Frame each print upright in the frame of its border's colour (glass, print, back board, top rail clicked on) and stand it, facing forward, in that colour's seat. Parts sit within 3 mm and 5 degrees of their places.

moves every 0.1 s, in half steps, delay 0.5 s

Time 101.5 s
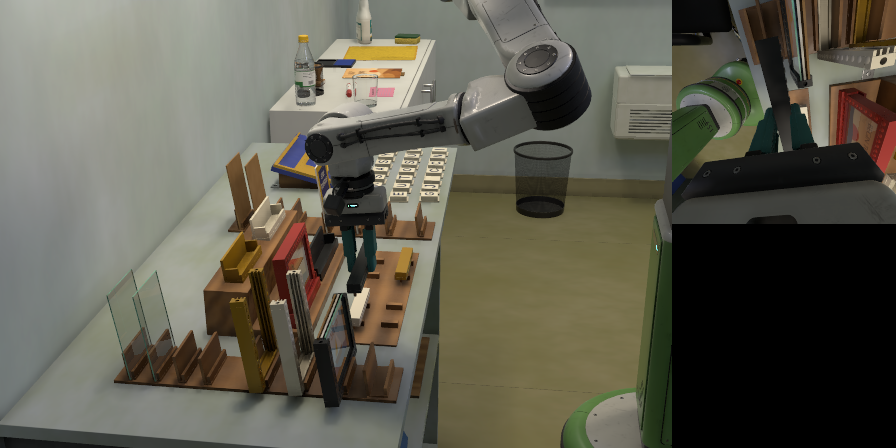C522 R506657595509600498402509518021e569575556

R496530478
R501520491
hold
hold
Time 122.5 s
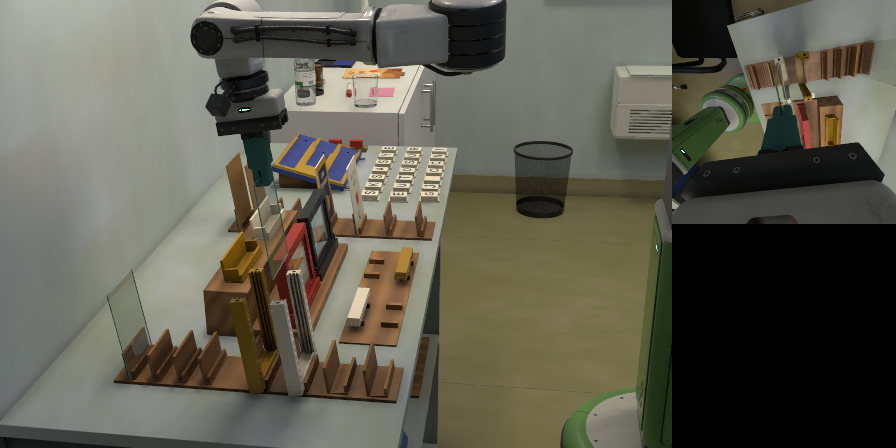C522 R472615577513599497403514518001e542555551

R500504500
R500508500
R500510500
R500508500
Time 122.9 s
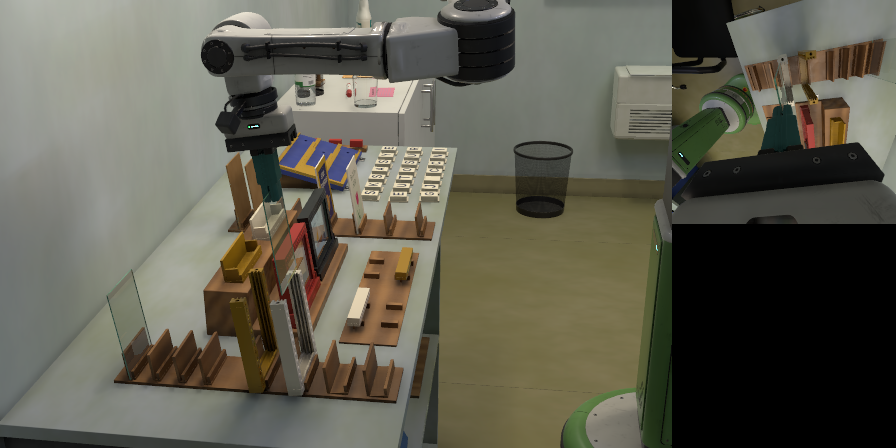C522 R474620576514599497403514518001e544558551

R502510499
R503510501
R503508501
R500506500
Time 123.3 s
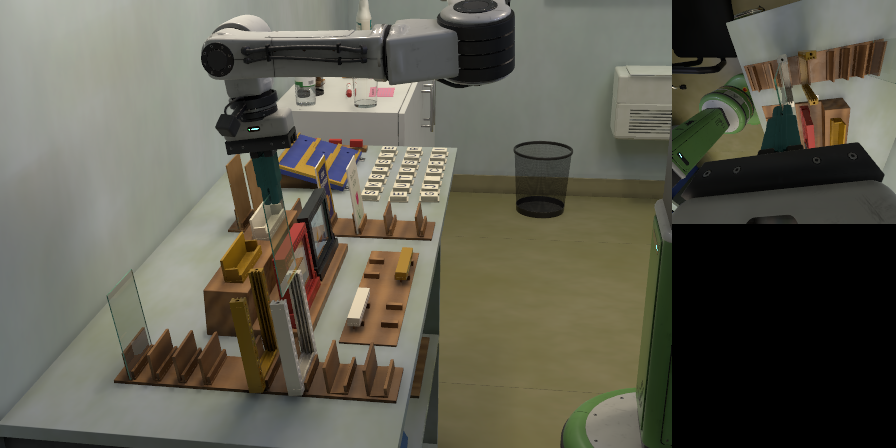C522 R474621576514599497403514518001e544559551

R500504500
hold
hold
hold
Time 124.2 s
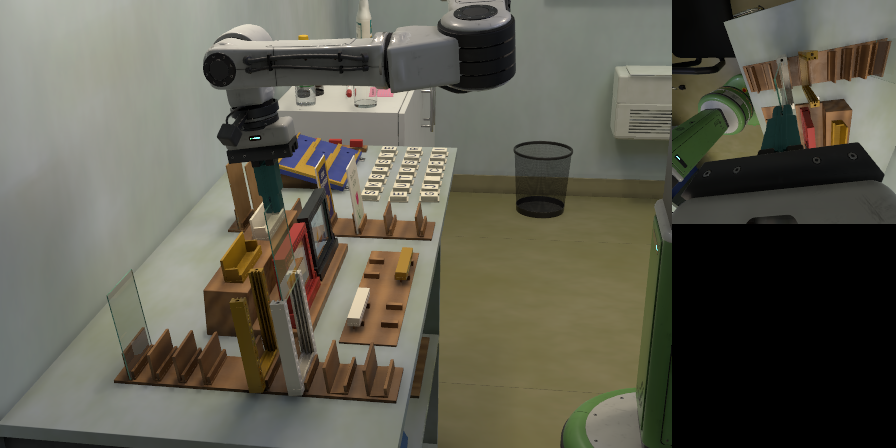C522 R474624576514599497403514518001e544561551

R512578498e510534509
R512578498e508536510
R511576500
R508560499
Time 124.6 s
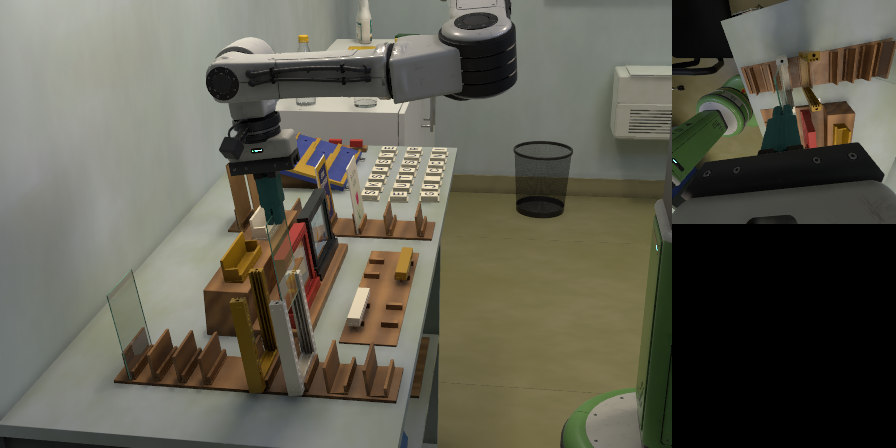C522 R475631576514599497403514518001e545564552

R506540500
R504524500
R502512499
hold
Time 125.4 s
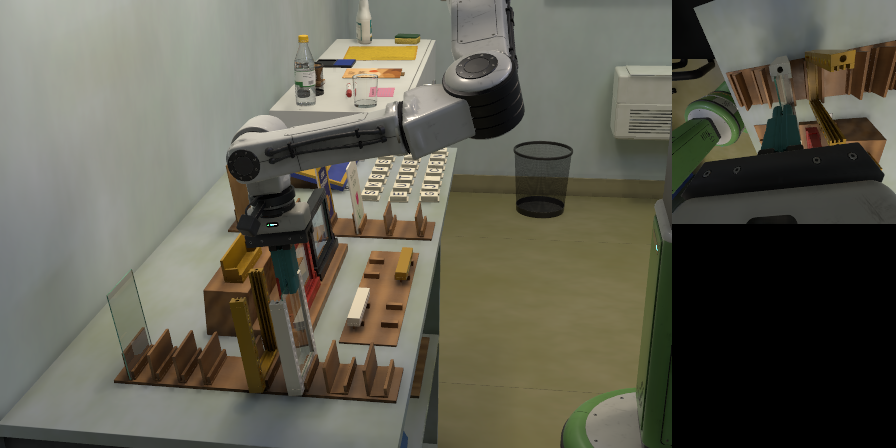C522 R479658575514599497403514518001e548578556

hold
hold
hold
R500498500
R498488501
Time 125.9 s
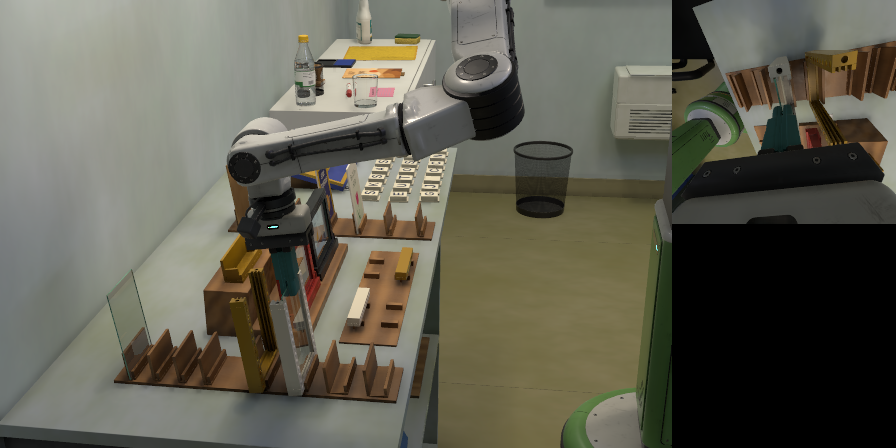C522 R479658575514599497403514518006e548578556

R496476501
R496462506
R497450514
R500448539
R505452564
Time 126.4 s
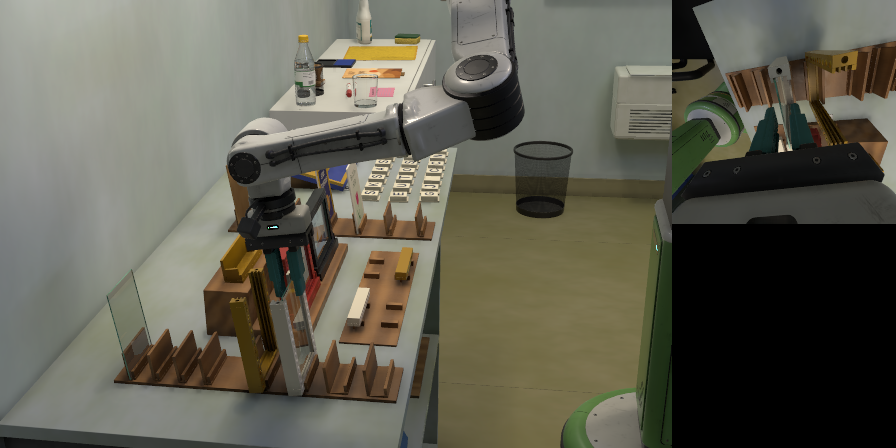C522 R479658575514599497403514518020e548578556

R510462588
R514470604e468506506
R517480613e459512509
R518486615e452518514
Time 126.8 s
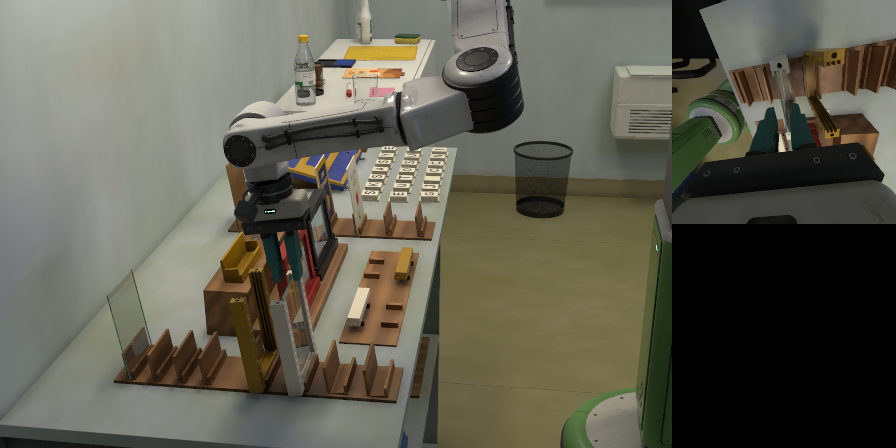C522 R478651577514599497403514518020e547575555

R520490614
R520494614
R519496613
R520496614e417520536
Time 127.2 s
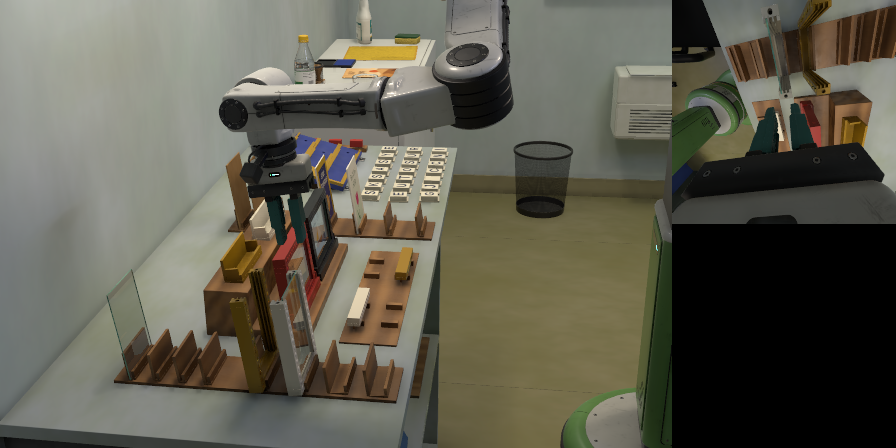C522 R480642594513599497403514518020e543574555

R520498614e405506543
R519498611e408516552
R518498602502500499500e417518557
R516498592e418502555
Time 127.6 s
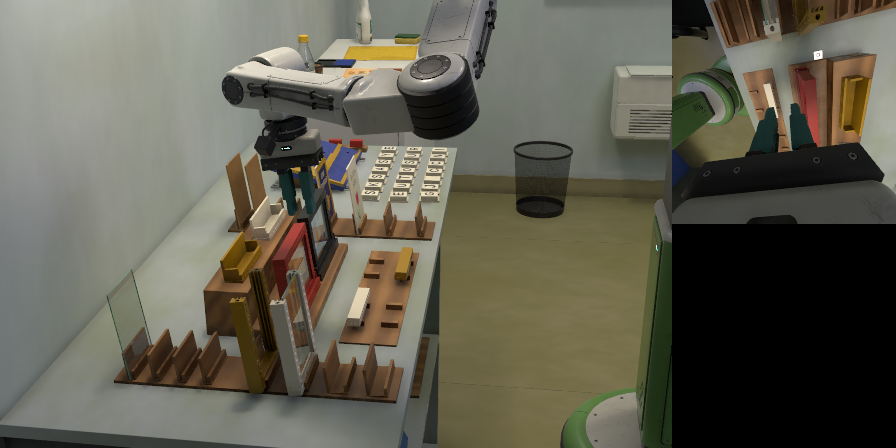C522 R484640618513599497403514518020e531579559

R515498578e430500552
R512500572e444514555
R514500582e445528570
R516500599e428512587
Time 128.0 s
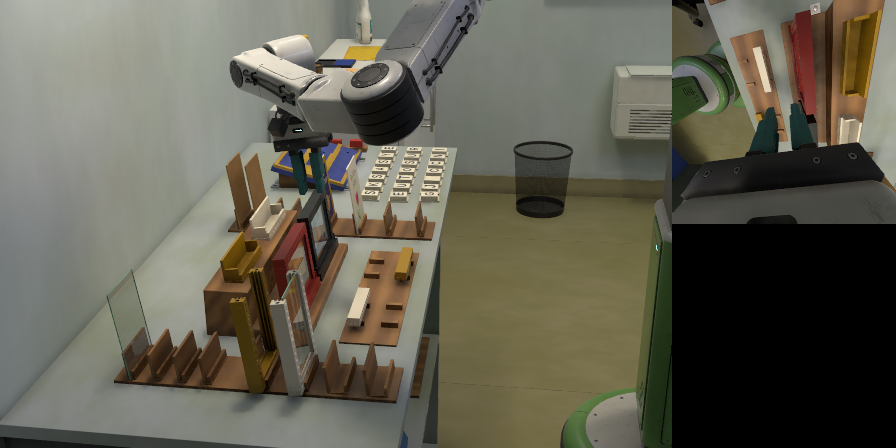C522 R487640642514599497403514518020e512583568

R520502608e421500603
R519502613e431506612
R522502614e448518616
R522504614e459522618
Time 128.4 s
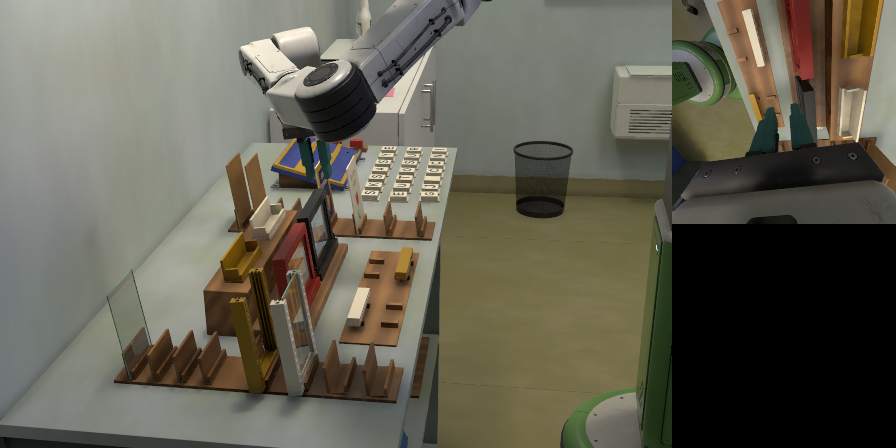C522 R490640660514599497403514518020e497585580

R522506614e470520618
R521508612e478516617
R521510612e486512616
R521516612e496510613
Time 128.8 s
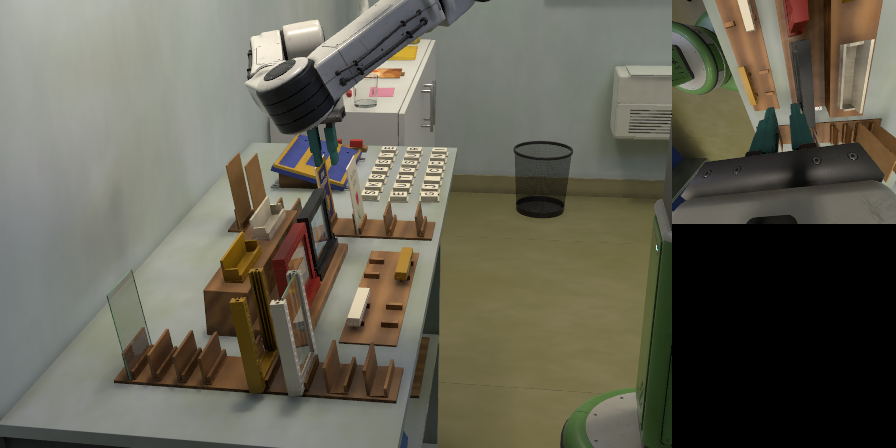C522 R494640682514599497403514518020e481587602

R522524607e504508607
R521532599e511510596
R518540576e514514572
R515546552e517516545
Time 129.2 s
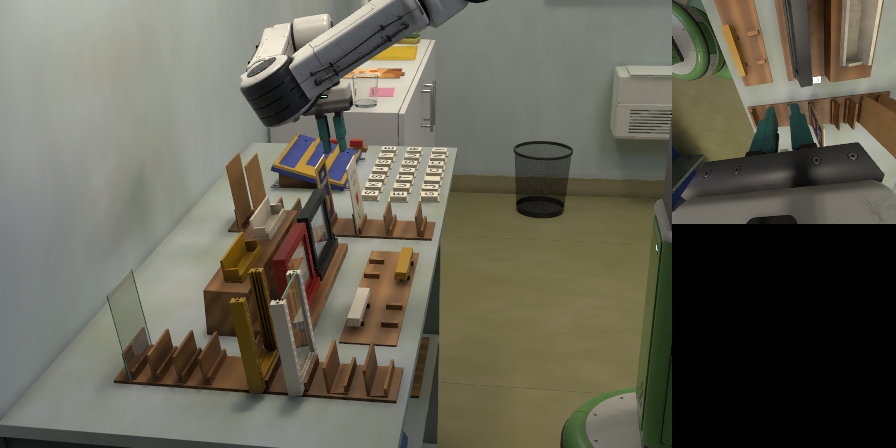C522 R498641706514599497403514518020e474591627

R509546524e514516520
R505540509
R502532499
R502522499
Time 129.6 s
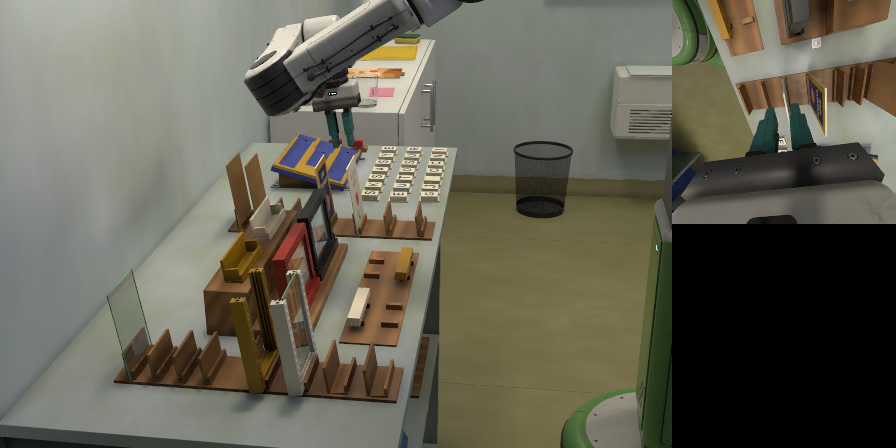C522 R502646729514599497403514518020e474593651

R502512499
hold
hold
hold
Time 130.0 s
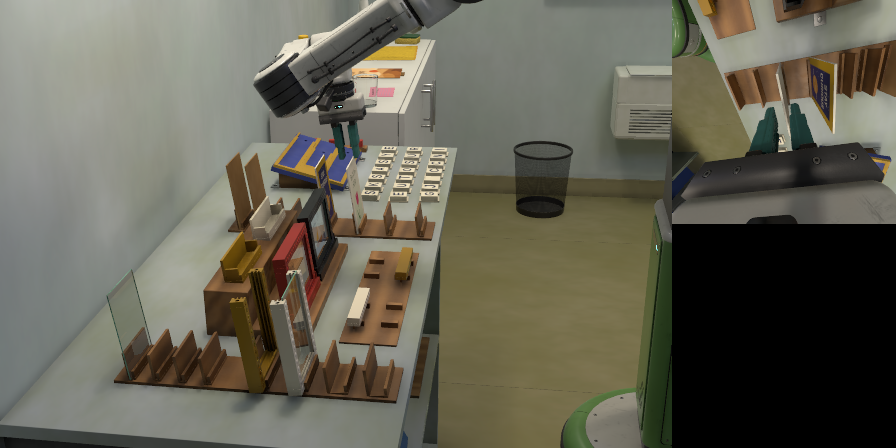C522 R505655736514599497403514518020e477596657

R499500498
R499502498
hold
hold
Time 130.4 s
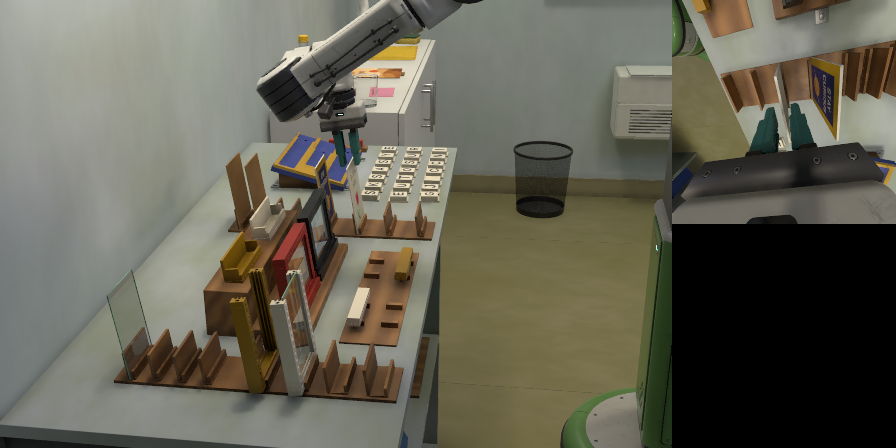C522 R505659736514599497403514518020e478598657

hold
R502500499500500500496
hold
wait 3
R500498500500500500496
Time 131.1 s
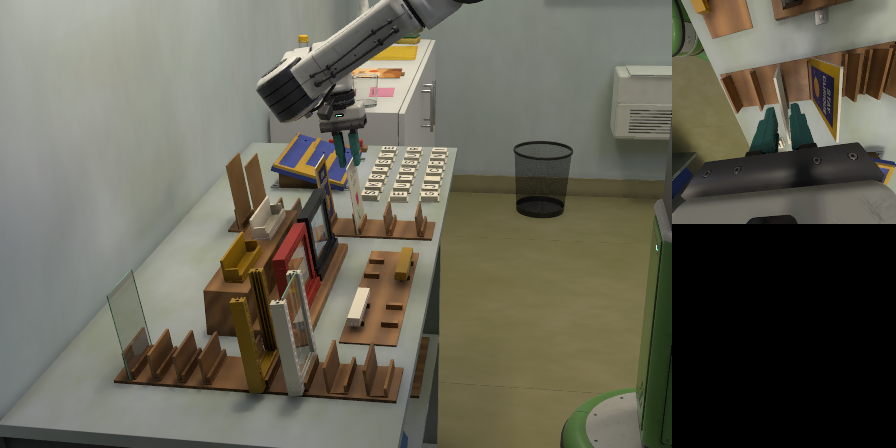C522 R505659736514599498403514518020e478598657

hold
R500500500500500500497
R500500500
R500500500500500500497
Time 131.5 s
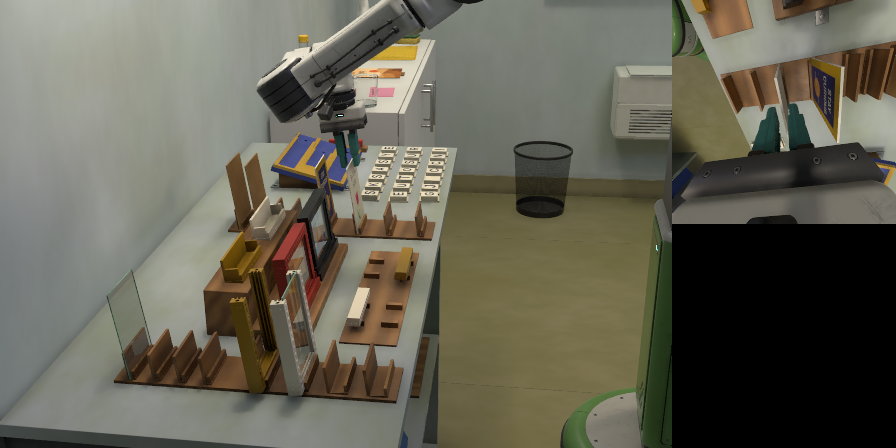C522 R505659736514599498403514518016e478598657

hold
R500500500500500500497
hold
hold
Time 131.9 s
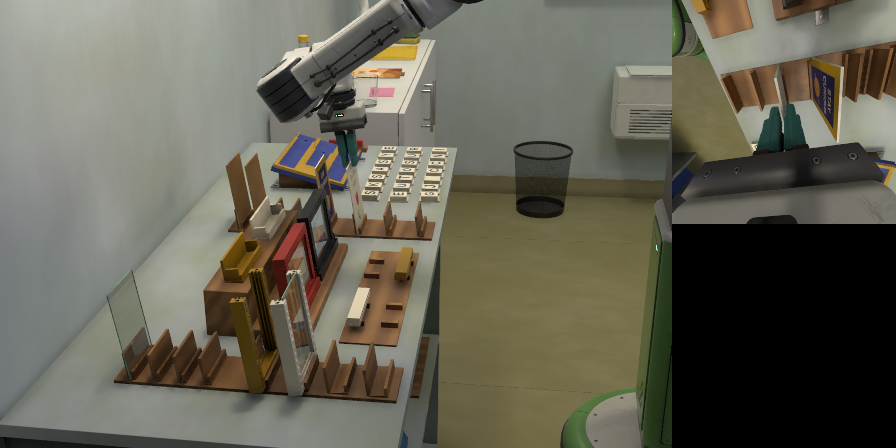C522 R505659736514599497403514518009e478598657

R500494500500500500505
R498484501
R495466498
R490448491
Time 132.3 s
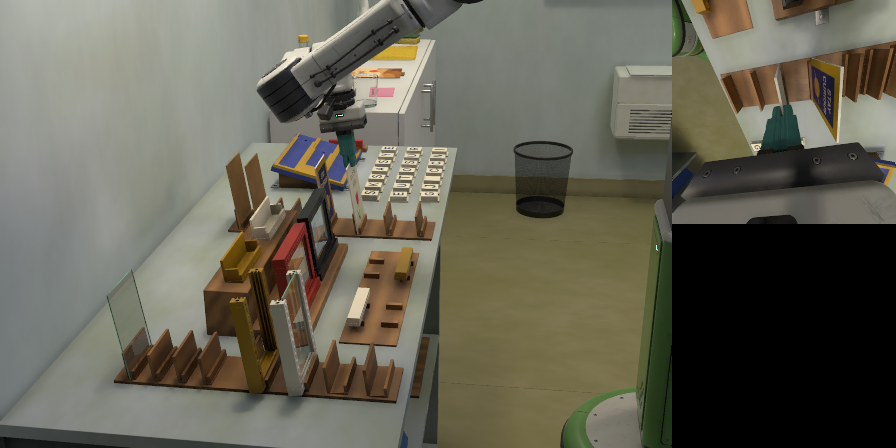C522 R505659736514599497403514518002e478598657

R486436473
R478430448
R474432426e476472430
R471440413e480472413
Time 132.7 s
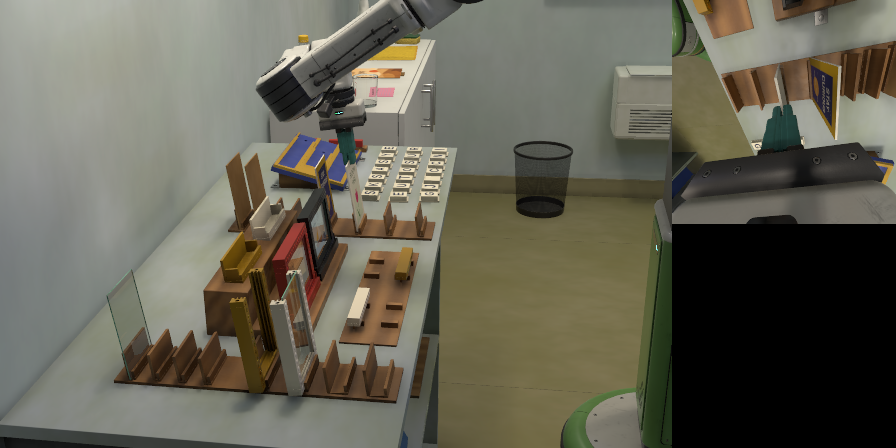C522 R505657736514599497403514518002e478597657

R472450404e485472405
R472456397e482452398
R473460395e489448393
R471462395e503460390
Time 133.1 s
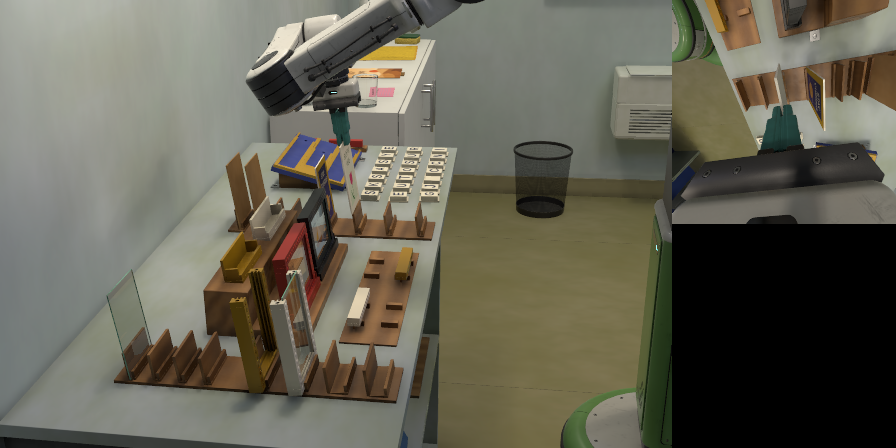C522 R501643728514599498403514518002e474593651

R473466395e518472388
R472468393e526468388
R472468393e526438388
R472470393e536436386
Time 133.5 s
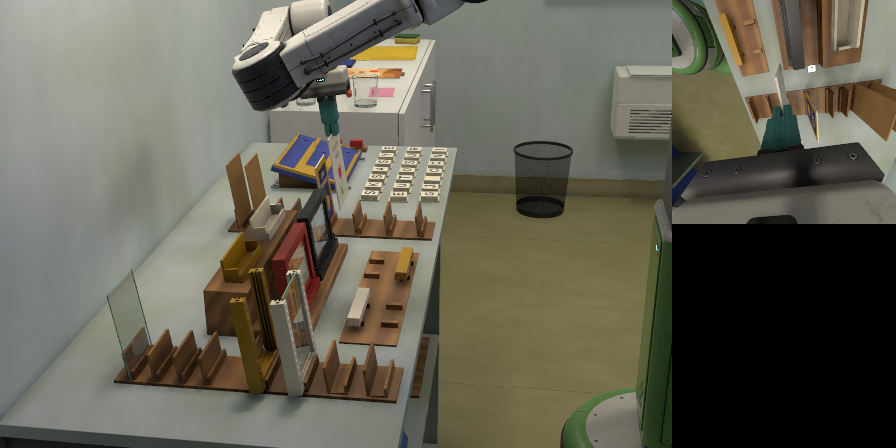C522 R495633707513599498403514518002e471586631

R472472393e551452391
R474474392e563466397
R474474392e572468402
R472474393e577466409
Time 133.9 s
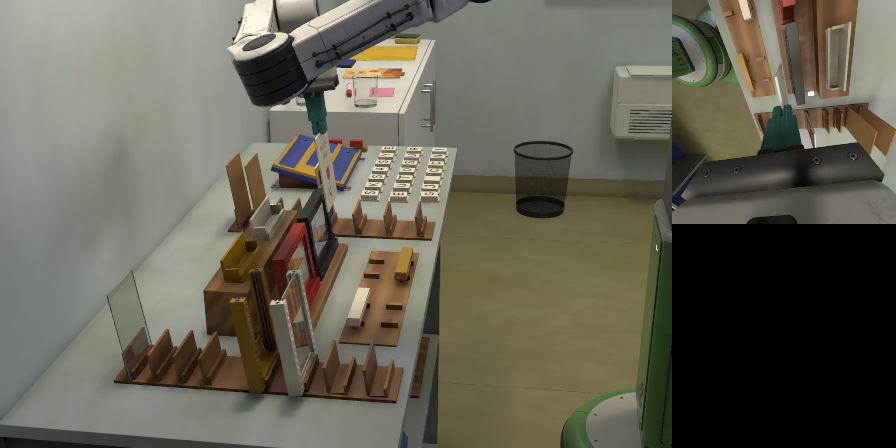C522 R490626685514599498403514518002e474578607

R472474393
R473474390
R474476392498500501500
R474476392
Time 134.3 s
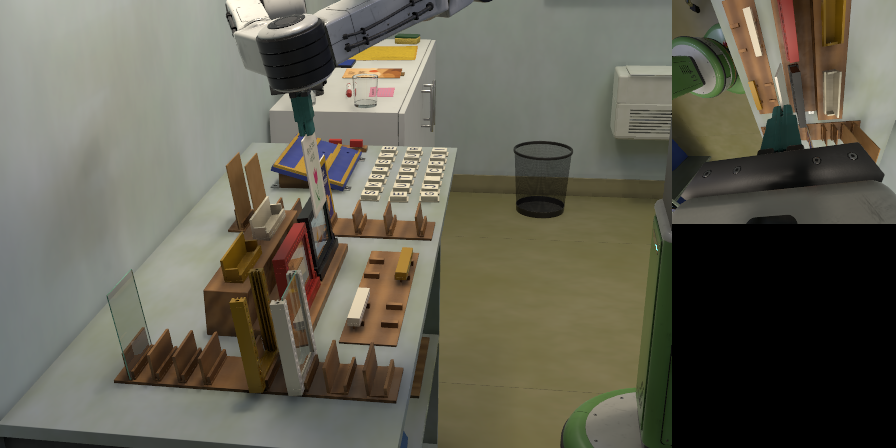C522 R484620662514599498403514518002e484567584

R476474391e581486454
R480472390e578486462
R482474391e573468466
R484476391e570456469
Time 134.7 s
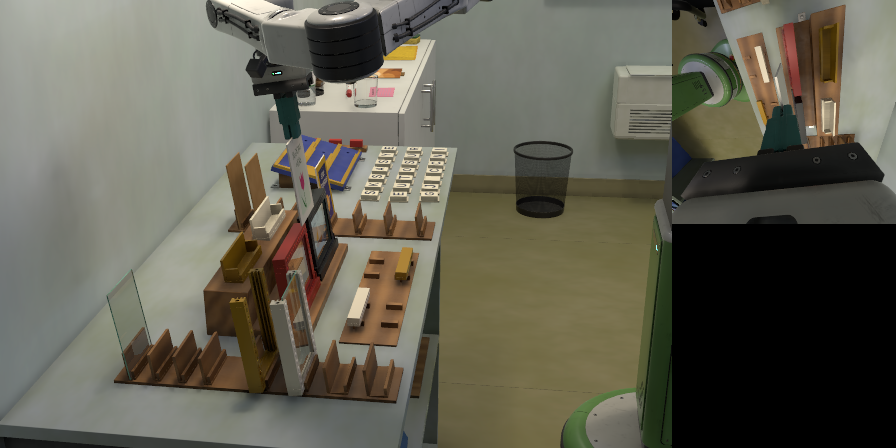C522 R479615639514599498403514518002e502561567

R488480389e564468478
R488488389e563480480
R489502393e553492486
R495520401e544504492
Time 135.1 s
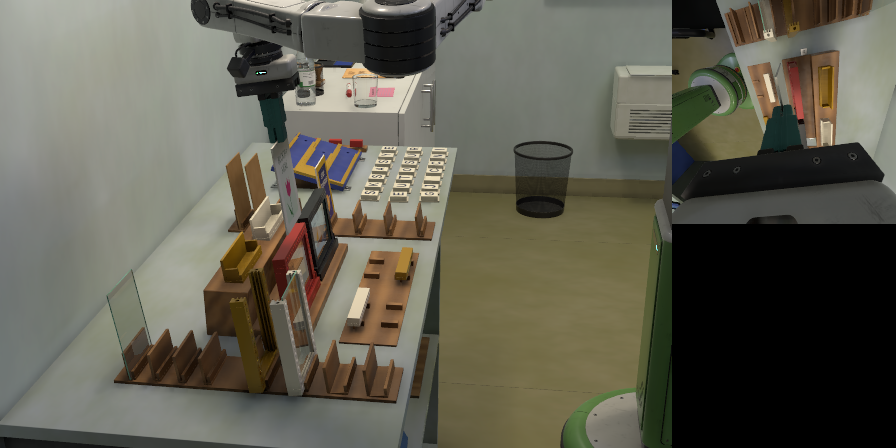C522 R474609616514599498403514518002e519557557

R500534421e536514495
R503548445e526518496
R504548471
R504534488
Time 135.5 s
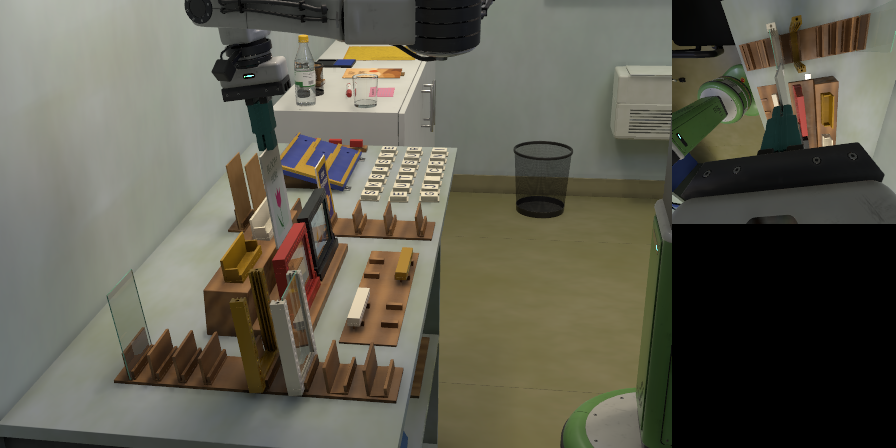C522 R472606592514599497403514518002e533550552

R504520499
R501508502501500502500
hold
hold
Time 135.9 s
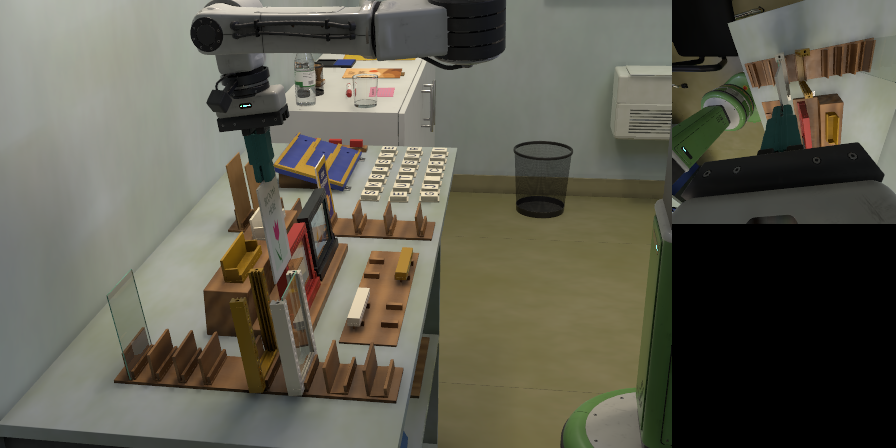C522 R472614577514599497403514518002e541552551

hold
R503502501
R503504503
R503506501
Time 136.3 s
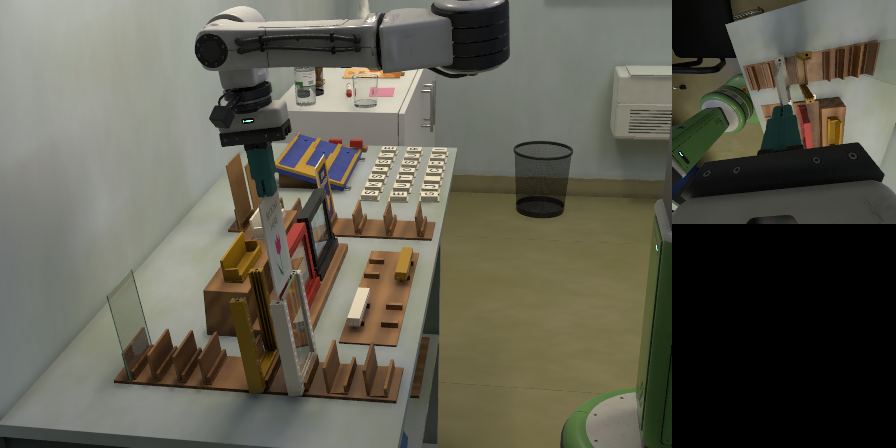C522 R472618576513599497403513518002e542555551

R502508499
R502510499
R502512499
R502514499
R504518499
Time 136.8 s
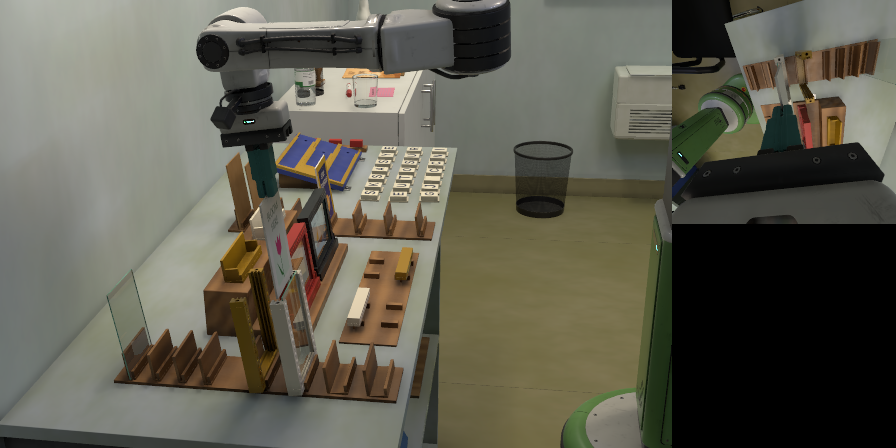C522 R472618577513599497403513518002e542556551

hold
R504518500499500498505
hold
hold
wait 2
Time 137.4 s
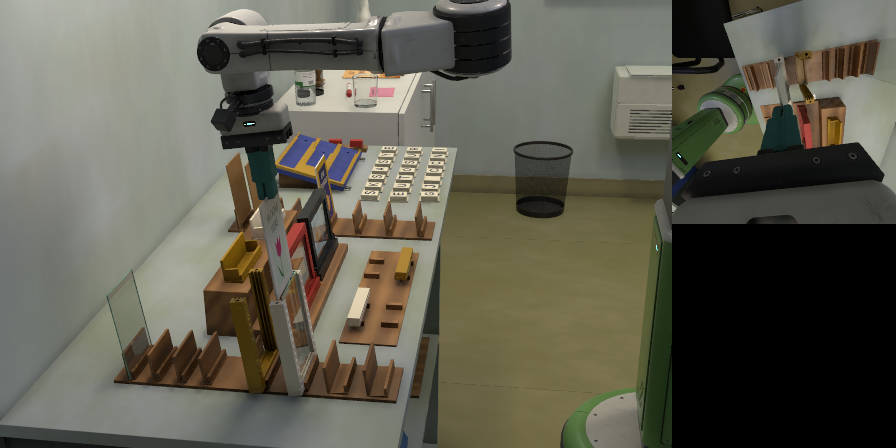C522 R472619577513599497402513518002e543556551

hold
R502508499
R502500499
R500494500
R500488500
R498488501
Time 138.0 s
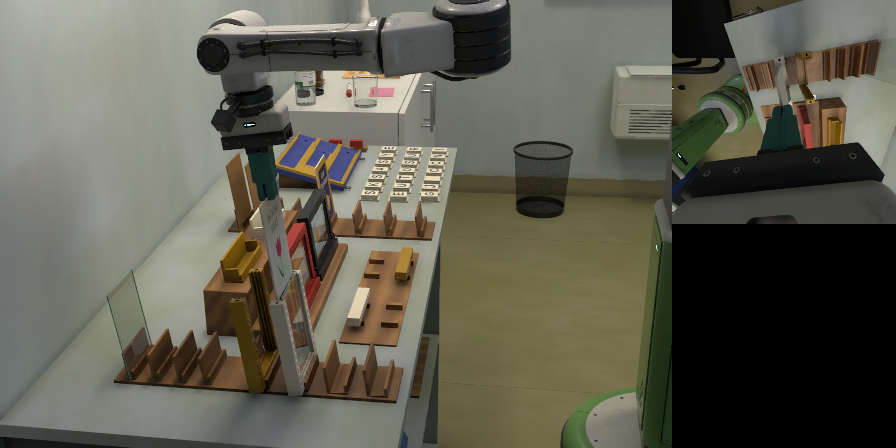C522 R473619577513599497403513518002e542556551

hold
hold
R500498500
hold
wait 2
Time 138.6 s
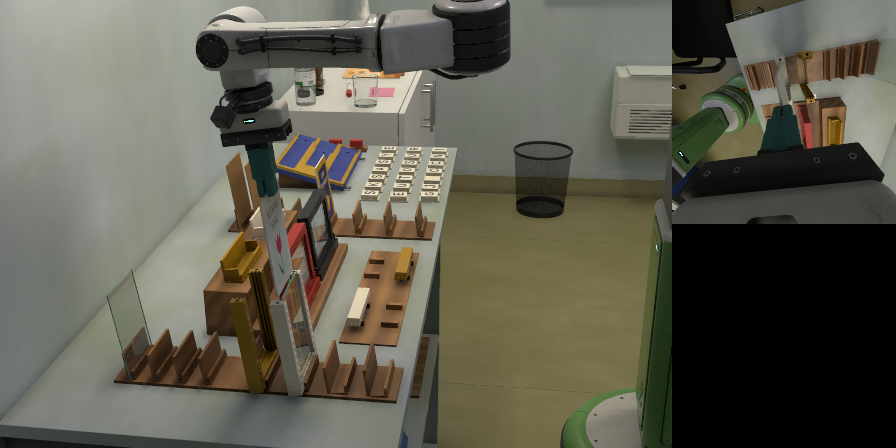C522 R473618577513599497403514518002e542556551

R502500499
R504502500
R504504500
R502504499
R502504499
R502506499
R502508499
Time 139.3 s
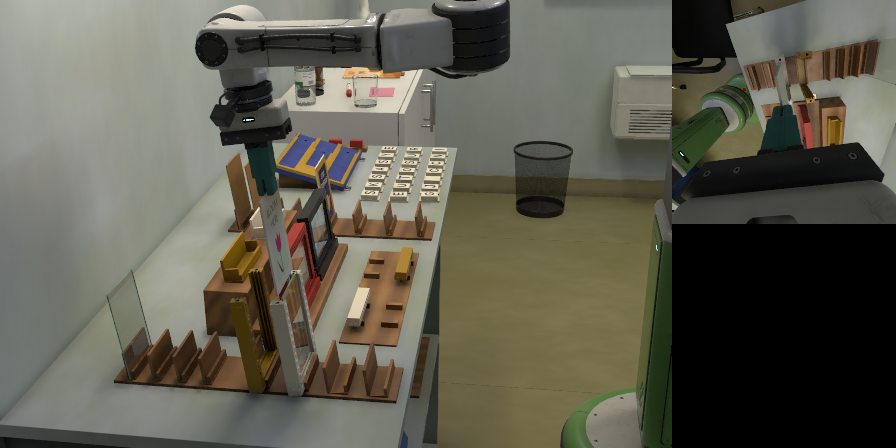C522 R473618576513599497403514518002e542555551

R502510499
R502508499
R501508502
R501504502
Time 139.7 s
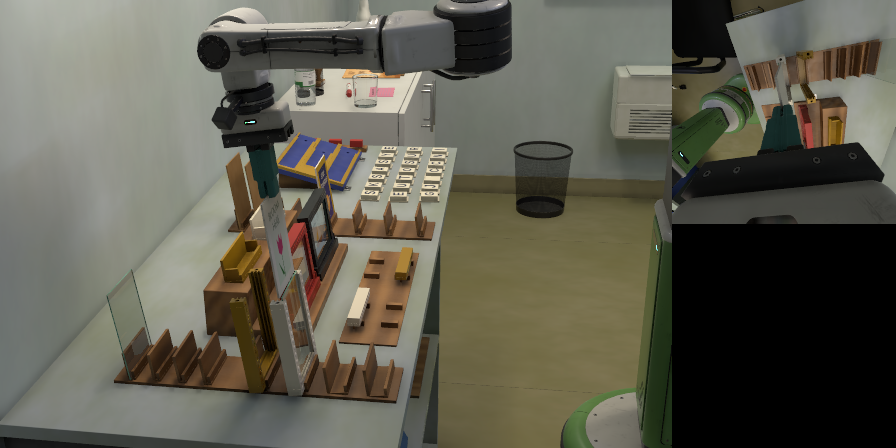C522 R473619576513599497403514518002e543556551

hold
hold
R502514499
R504532499
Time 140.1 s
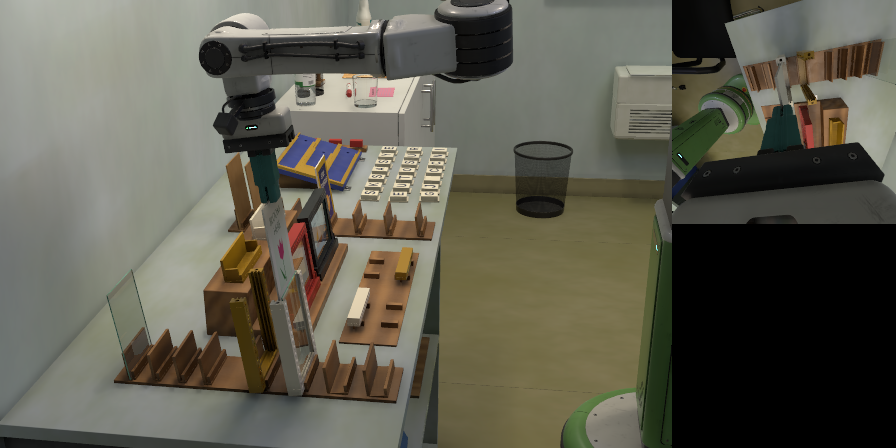C522 R473621576513599497403514518002e543557551

R506554498e503520503
R508566499e504528505
R510574498499500498500
R510574498
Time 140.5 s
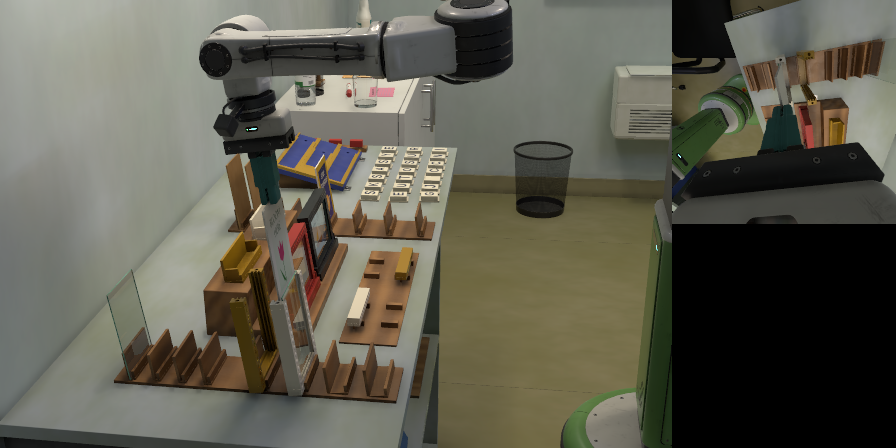C522 R473621576513599497403514518002e543557551

R510574498
R508572499
R506558498499500498500
R504540500
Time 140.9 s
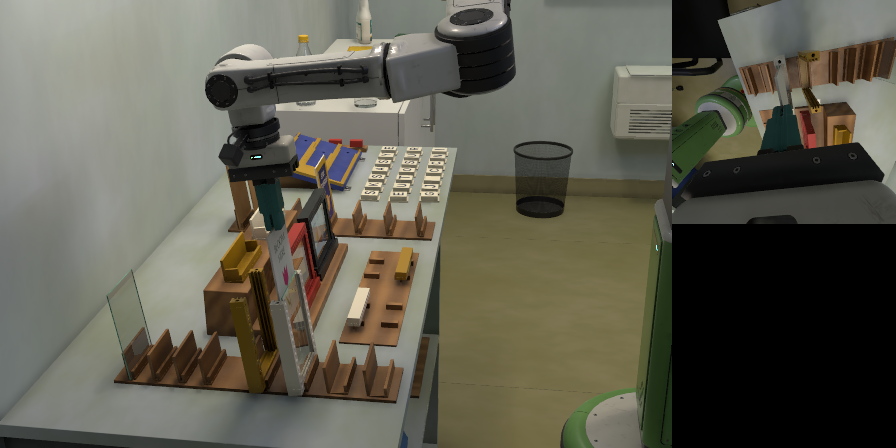C522 R475633576514599497403514518002e544562551

R504522499
R503512501
R500504500
hold
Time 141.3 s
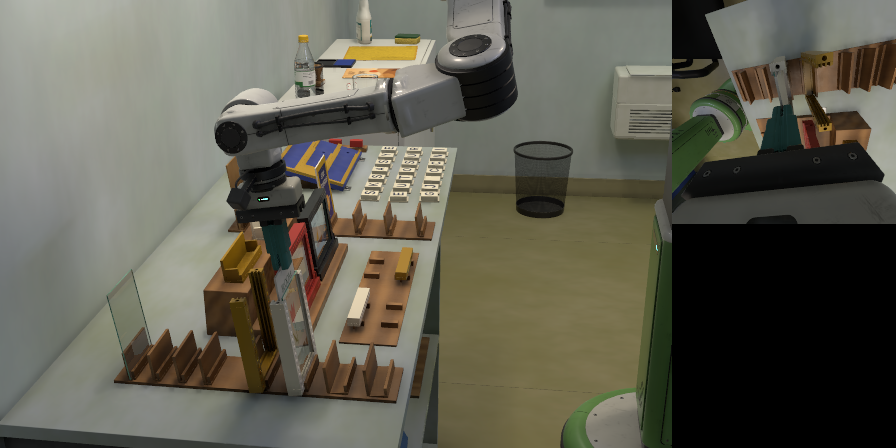C522 R477649576515599497403515518002e545571554

hold
R500500500500500500518
hold
hold
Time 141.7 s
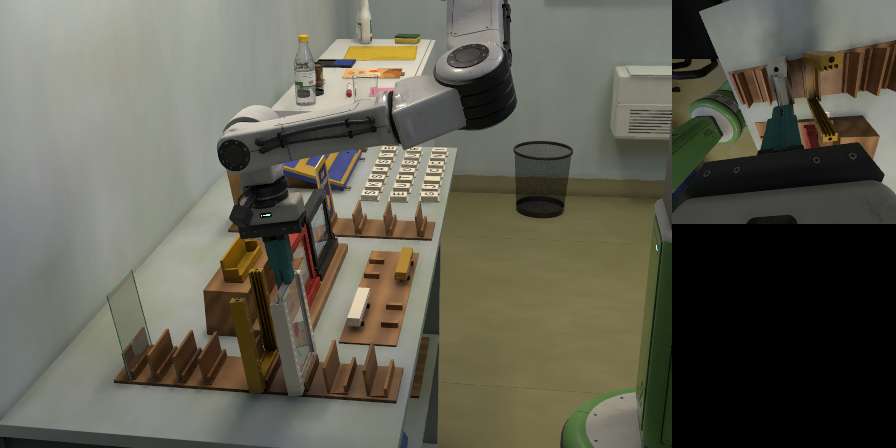C522 R477654576515599497403516518002e545574555

hold
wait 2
R500496500
R500488500
R497478503
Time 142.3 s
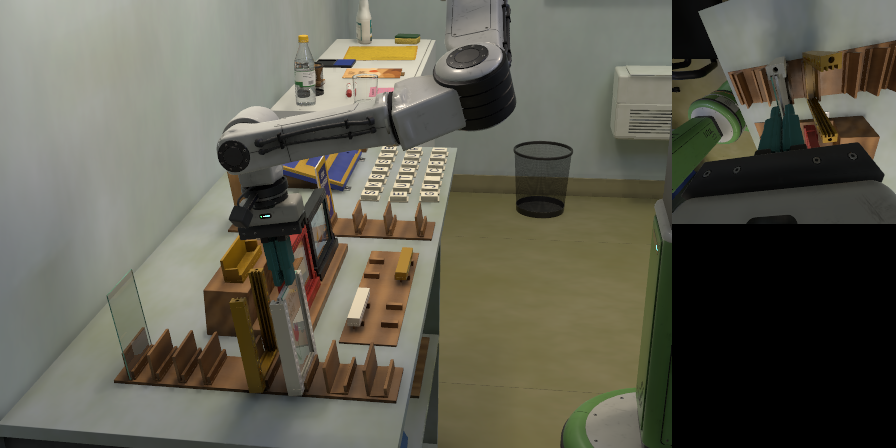C522 R477654576515599497403516518011e545574555

R493464511
R490454525
R485452551e471480498
R482458577e456488504
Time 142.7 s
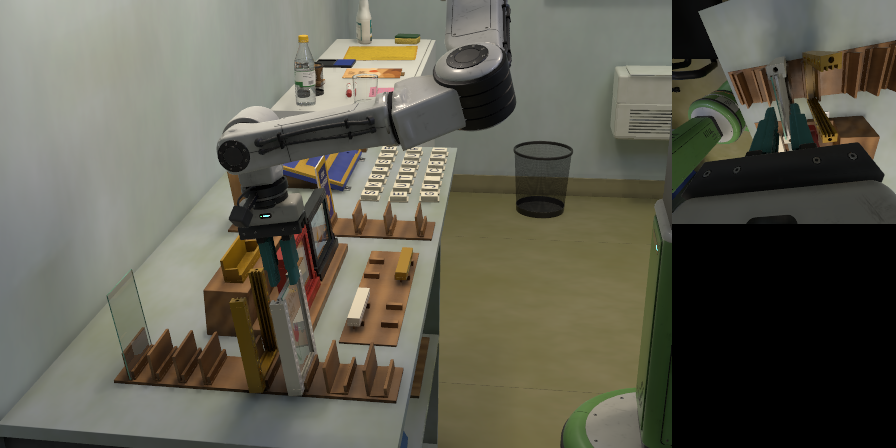C522 R477654576515599497403516518020e545574555

R482468599e444500511
R481476608e435508516
R481484612e428512523
R481490612e423516529
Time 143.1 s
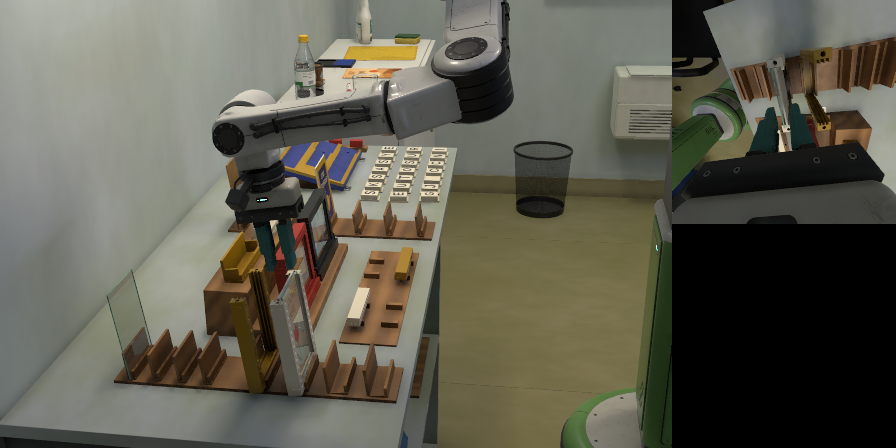C522 R476647578515599497403516518020e543571554

R483494613
R483496613
R483496613
R483498613
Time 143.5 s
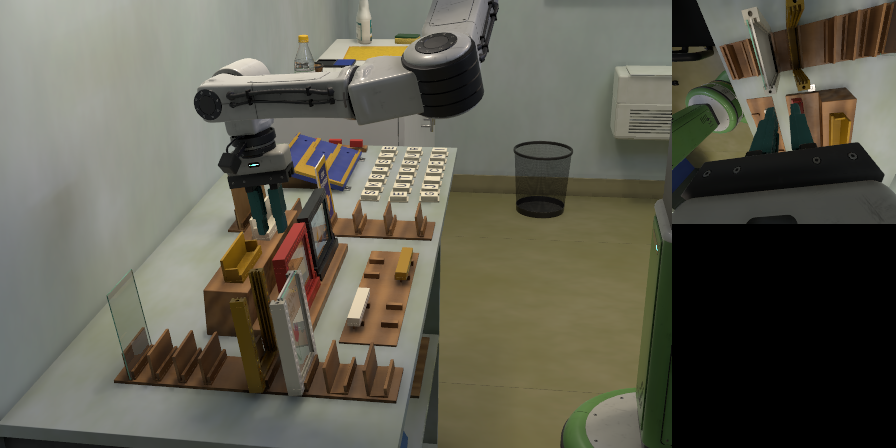C522 R472639597515599497403516518020e532571556

R483500613
R485502613501500502500e423516568
R483502613e425512573
R482500612e427510579
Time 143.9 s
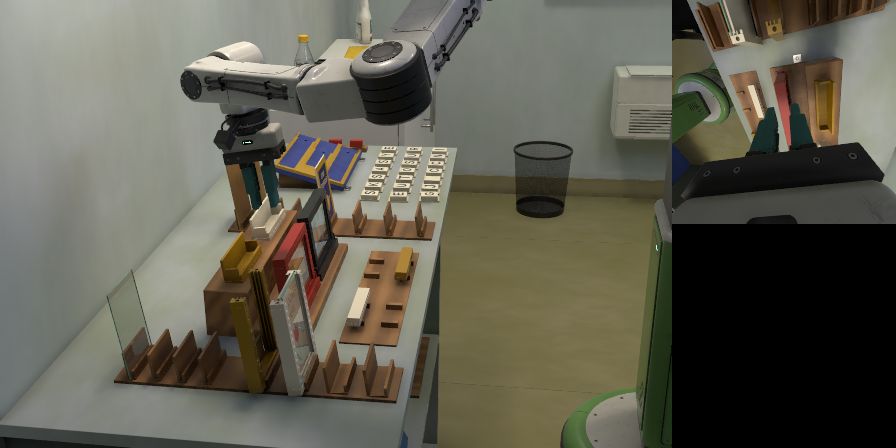C522 R467638621515599497403516518020e515575563

R483502613
R485502613
R485504613
R485504613
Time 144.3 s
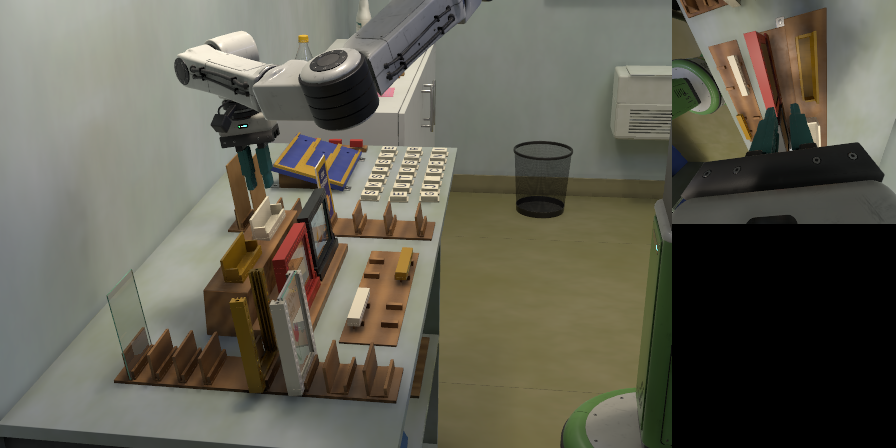C522 R464638645515599497403516518020e498579576

R485504613e454500599
R483504613e459494599
R482506612e466494603
R485508613e475496604
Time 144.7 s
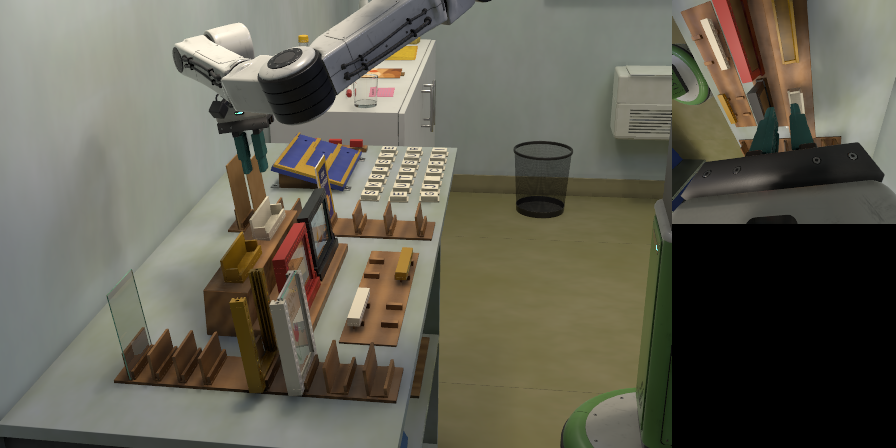C522 R460638669515599497403515518020e482581595

R485510613e482494605
R485510613e488492609
R484514611e496492613
R486518610e504492612
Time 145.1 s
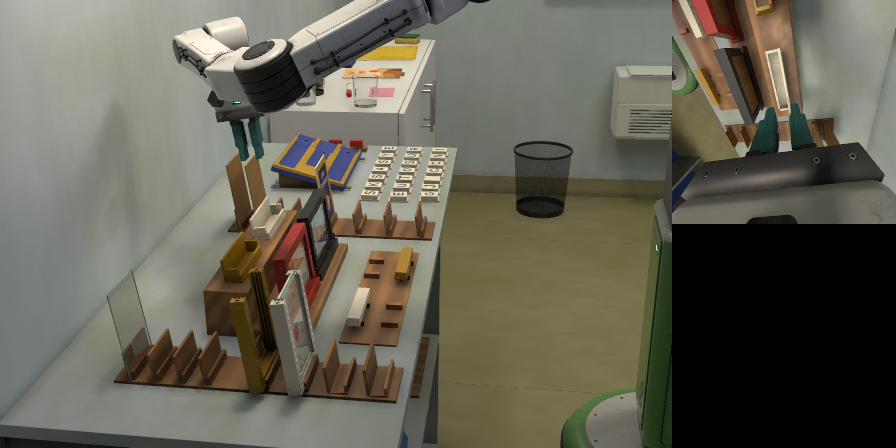C522 R457639690515599497403515518020e472582616

R487526606e513492608
R489534596e520494608
R492540574
R496544551
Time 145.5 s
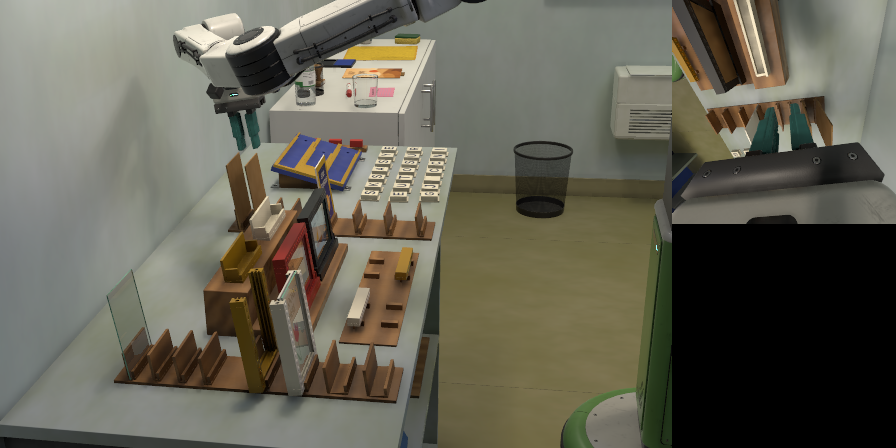C522 R453641717515599497403516518020e467580640

R500544523503500503500
R502540506
R504532499
R502522499
